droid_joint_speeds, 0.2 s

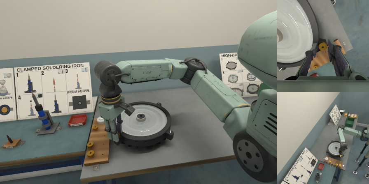R joints 1 101 -76 112 -74 98 -121, 466 366 100, 0 0 -100, -81 58 0, 32. Torso joints 589. Base. Camera 51 324 493, 88 -11 -47, -14 -99 -4

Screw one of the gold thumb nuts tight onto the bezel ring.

[-0.03, -0.14, 0.10, 0.00, -0.09, 0.15, -1.55, 0.90, 0.001, 0.000, 0.000, 0.00]
